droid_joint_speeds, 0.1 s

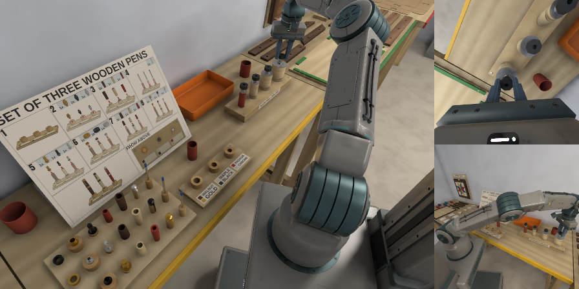R joints 98 59 45 53 -38 79 -167, 174 -665 989, 1 0 -100, 97 23 0, 25. Torso joints 524. Base. Camera 216 312 1495, 12 -67 -73, -97 -23 5

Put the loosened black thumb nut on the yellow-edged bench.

[0.14, -0.18, -0.04, 0.21, 0.11, -0.04, 1.87, 1.00, -0.003, 0.000, 0.000, 0.00]
